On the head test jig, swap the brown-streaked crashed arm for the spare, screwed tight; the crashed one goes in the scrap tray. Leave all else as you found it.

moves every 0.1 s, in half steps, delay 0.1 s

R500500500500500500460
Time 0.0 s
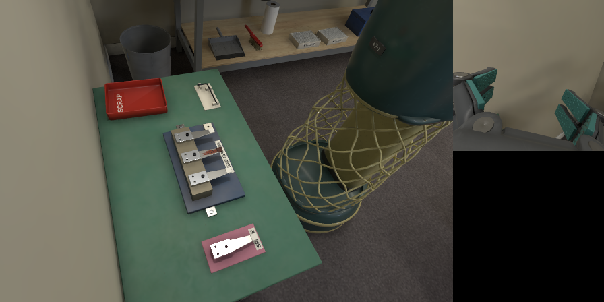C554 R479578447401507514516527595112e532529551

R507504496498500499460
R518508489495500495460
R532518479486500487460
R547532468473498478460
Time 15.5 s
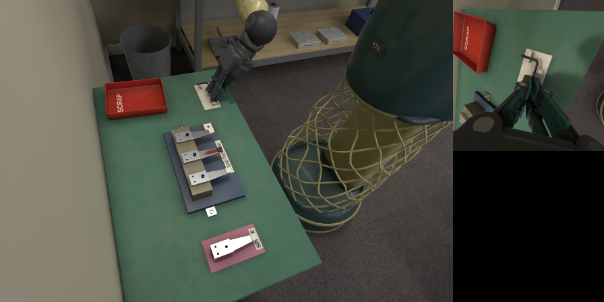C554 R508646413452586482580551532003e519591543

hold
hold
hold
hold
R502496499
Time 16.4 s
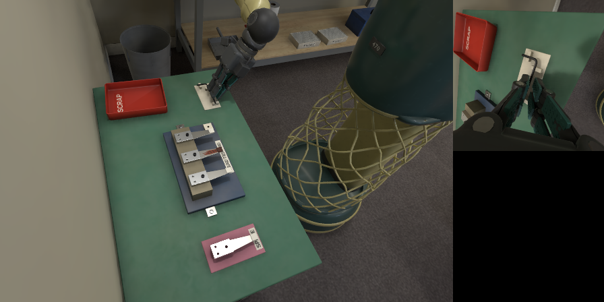C554 R509644414452586482580551532011e519590543

R521446478506492492500e488474470
R514442446511490489500e475472432
R504444416516486483500
R494454396517480479500
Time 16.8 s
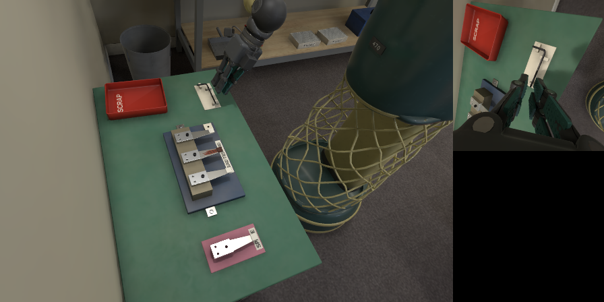C554 R513633406459590484580544540014e516585536

R488464387517478479500
R482474387516478477500e480480373
R479480385516476477500
R477488386515476477500
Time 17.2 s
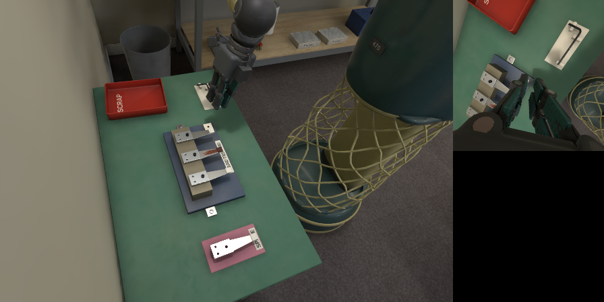C554 R509626382478597492578523558014e510578510

R477492386511478478500e501500375
R476498388509480479500e508508378
R475506393508482483500
R477514409504488491500
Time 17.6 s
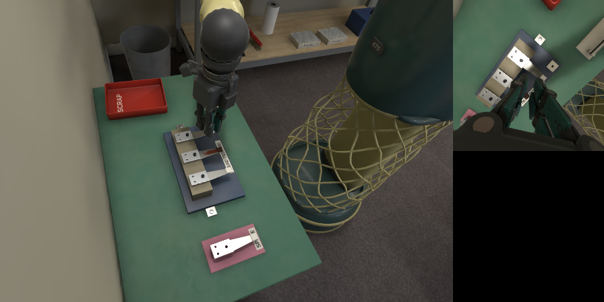C554 R504625357496600499570504572014e510578482

R483520430501494496500
R487522460
R493522481
R496514495
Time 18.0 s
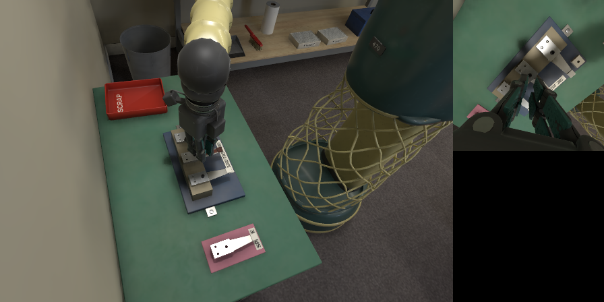C554 R501629344500600501567499575014e514578464

hold
hold
R501508502
R501518502
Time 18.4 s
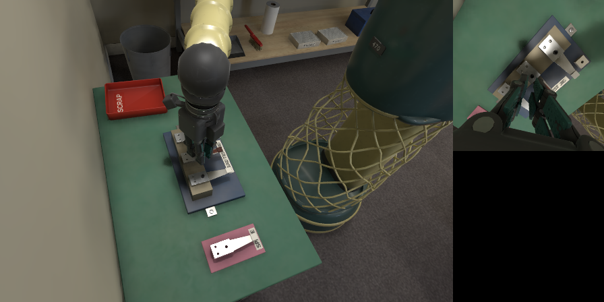C554 R501630344500600500567500575014e514579463

R501522502498500499500
R501518502
R500514500500500500500
R500510500
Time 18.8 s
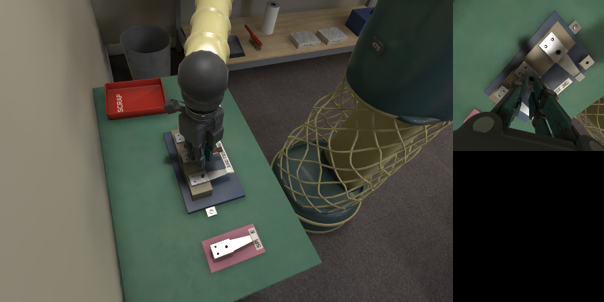C554 R501634344500600499567501575014e514582464

R500506500
R500502500
R500500500500500500493
hold
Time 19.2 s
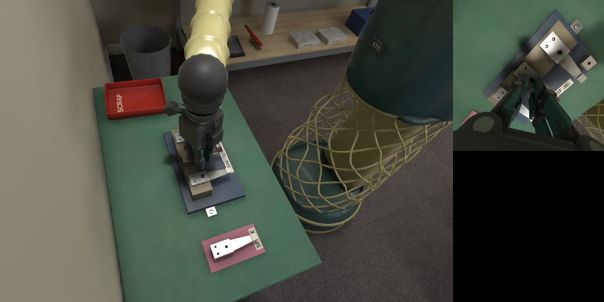C554 R501635344500600499567501575014e514582464

hold
hold
hold
R499500498500500500497
hold
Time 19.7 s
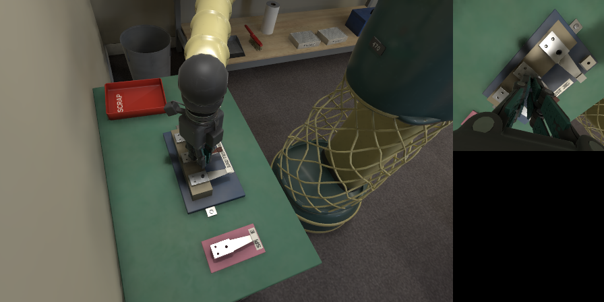C554 R501635344500600500567500574007e514582464

hold
R503500503498456501500e498506509
R505500509498414501500
R504500514498398501500
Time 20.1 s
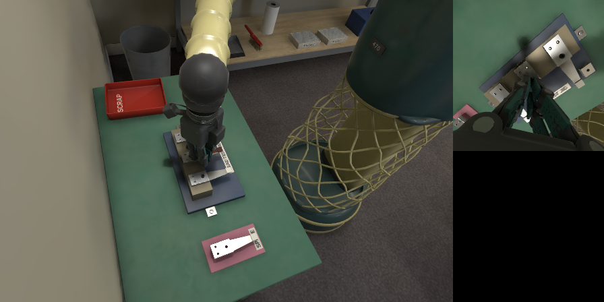C554 R502635345500600499549501587006e514583465

R502500514500396500500e496500518
R499500513501396502500e497498511
R495500512501398502500e497498513
R492500510500398500500
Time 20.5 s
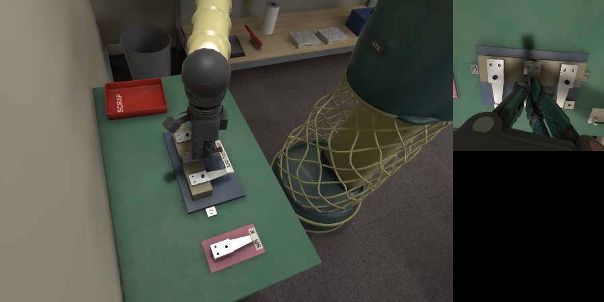C554 R502635348500600499475501597006e513582468

R490500509500398500500
R489500505499400502500
R486500504499400502500e499500502
R486500502500398500500
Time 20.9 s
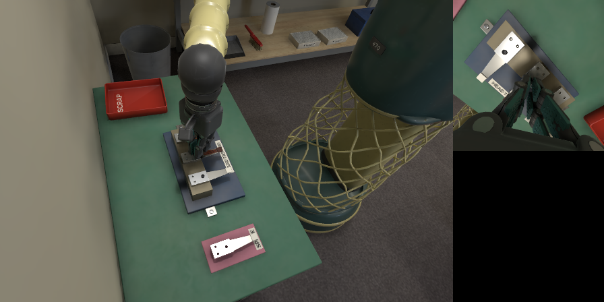C554 R500635351501600499416501554006e512581471

R485500498500400500500
R486500495499400502500
R488500493499400502500e501498496
R487500489499400502500e502500491
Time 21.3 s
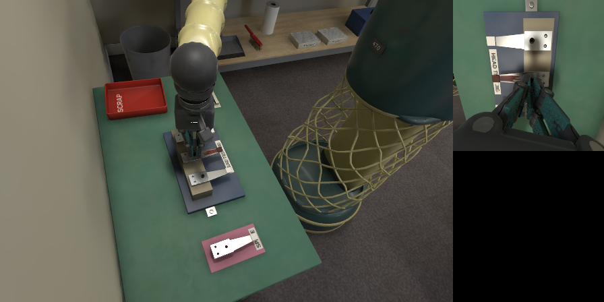C554 R497635352501600500402501482006e512580471

R488500487498400501500e503502487
R492500486498400501500e503500487
R493500483498400501500e503498489
R497500482498400501500e504500482
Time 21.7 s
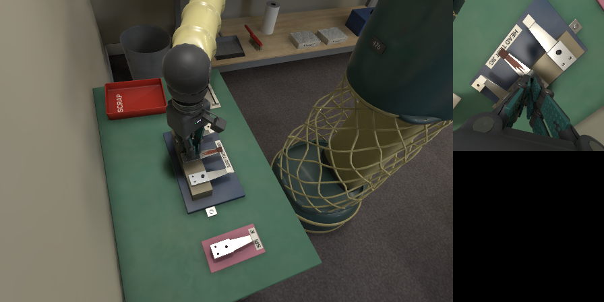C554 R494635350501600500433501426006e512580469

R499500482498400501500
R503500481498398501500
R505500482498396501500
R508500483498396501500e503502487
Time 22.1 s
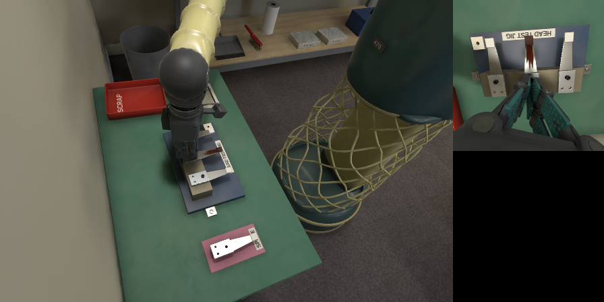C554 R493635347501600500512500401006e513579466

R510500485498396501500e503508487
R513500486498396501500
R513500488498398501500
R512500492499416498500
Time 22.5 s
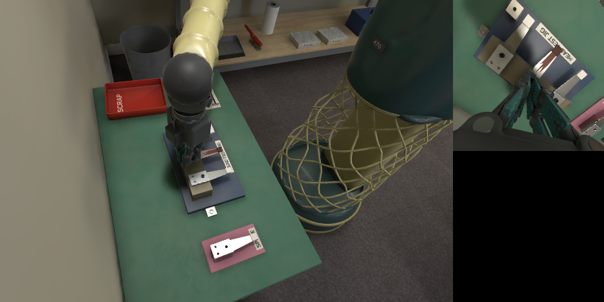C554 R495635344499600500578500438006e514579463

R509500495499456498500
hold
hold
R502500499500500500507
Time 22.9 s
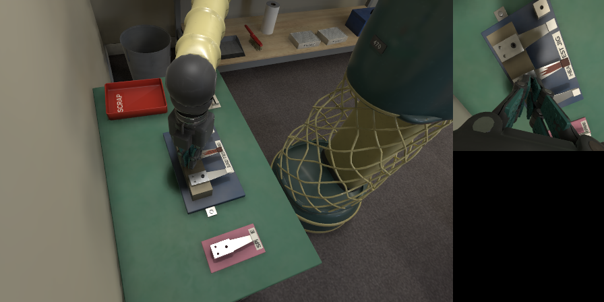C554 R496635343500600500593500463006e514578462

hold
hold
hold
R500500500500504500500
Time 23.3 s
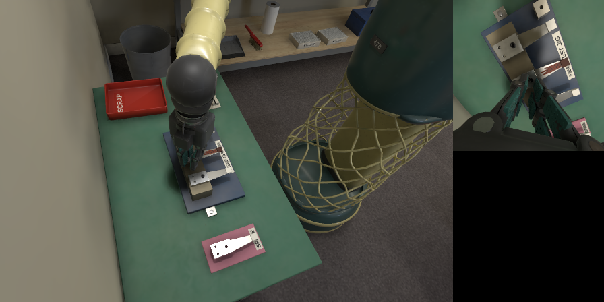C554 R496635343500600500593500463013e514578462

R497498503500536500500
R491496506500576500500
R488496509500598500500
R489498511500602500500e498506509
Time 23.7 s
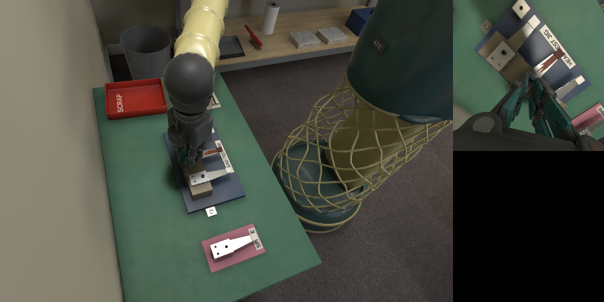C554 R495635344500600500573500431013e514578463

R493500512500604500500e497510513
R497500513499604498500e496504518
R500500516500602500500e496508516
R500496515500600500500e496502518
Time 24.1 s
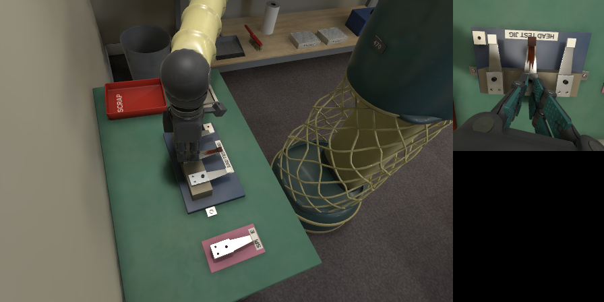C554 R493635347501600500503500400013e513579465

R506502513500600500500e496500518
R508500512500600500500e496502518
R509498512499598498500e497506511
R511498509499598498500e498506509
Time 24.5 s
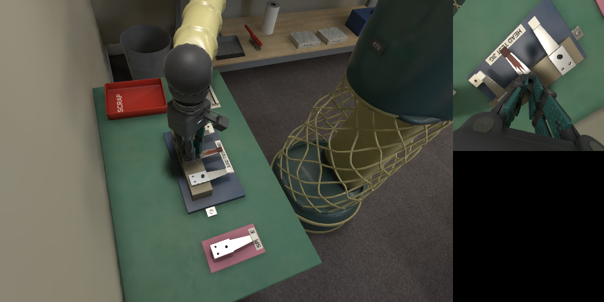C554 R494635349500600499441500419013e512579469

R514502506500600500500
R513502503500600500500
R515502502502598499500
R515498500500598500500e499508498
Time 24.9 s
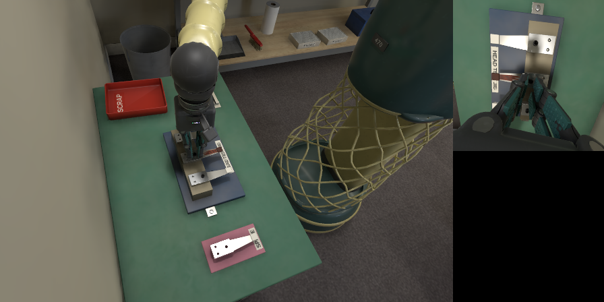C554 R497635351500600499401500490013e512580471

R514498496500600500500
R513500494499600498500
R512500492499598498500
R512502491500598500500e502508491
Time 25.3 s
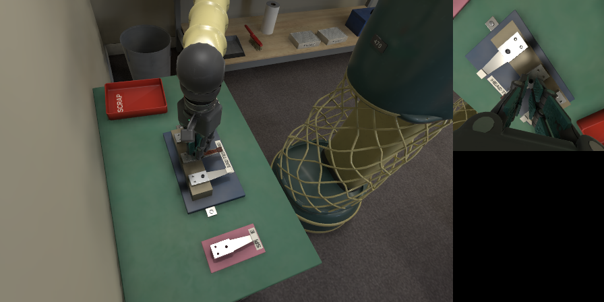C554 R500635350501600499420501560013e512581471

R509500487500598500500
R506500486500600500500
R505500486500600500500
R502502485500602500500e504508484
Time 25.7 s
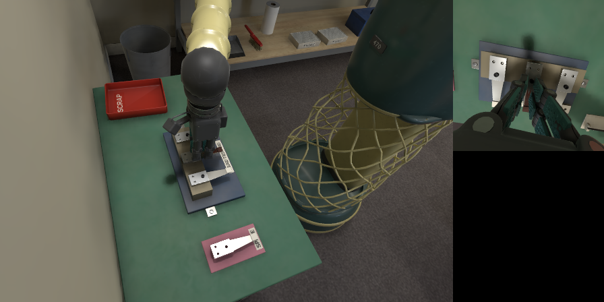C554 R502635347500600499483501599013e513582469

R498500486500602500500e504512484
R494502487499600498500e504506482
R494500487500588500493e504504484
R498500492500552500500
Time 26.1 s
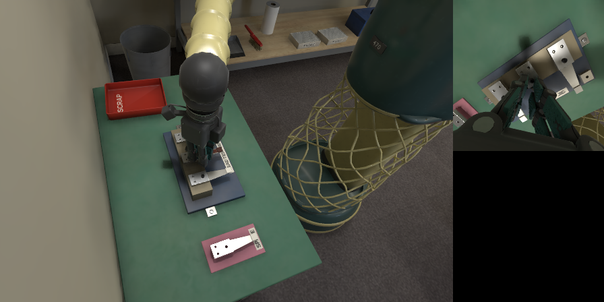C554 R501635345500600499555501584013e513583465

R499500496500518500500
R499500498
R500500500500488500500
R504500505498450501500
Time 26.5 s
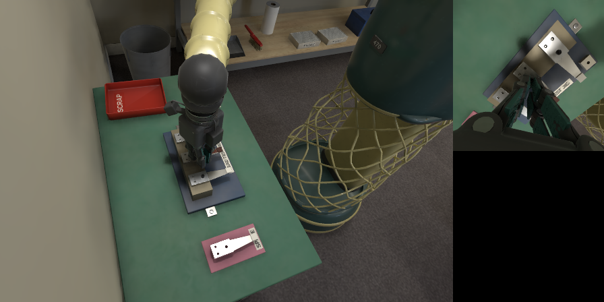C554 R501635344500600500567500575007e514583464

R505500509498414501500
R503500512500398500500
R501500512500396500500e496496518
R499500513500396500500e496500518
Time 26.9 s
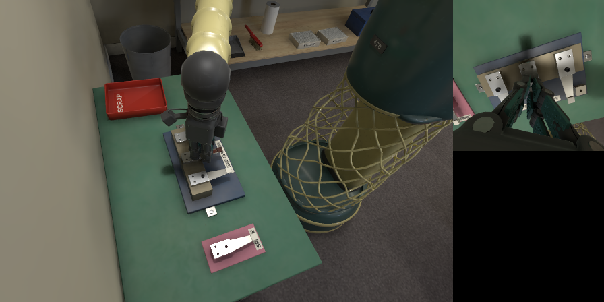C554 R502635347500600499512501599007e513582466

R497500511500396500500e497498513
R492500510500398500500e498496515
R492500508498398501500e497496513
R489500507499398502500e498498507
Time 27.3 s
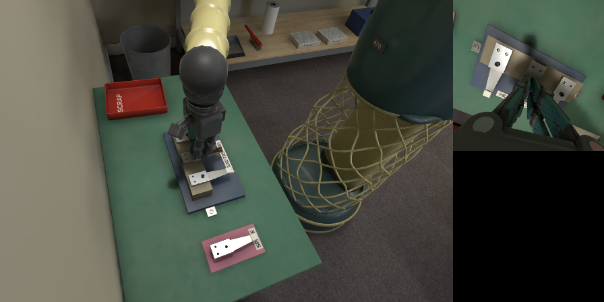C554 R501635350501600499448501585007e512582470

R487500506499398502500
R486500502500398500500
R485500500500398500500
R486500495499398502500e500496500
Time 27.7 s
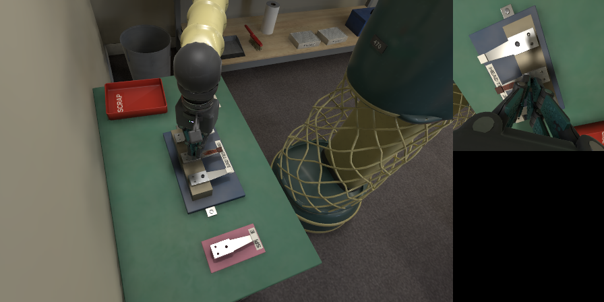C554 R498635352501600499402501518007e512581471

R486500494499398502500e501498496
R487500491499398502500e501496489
R489500489500400500500e503498489
R490500486498400501500
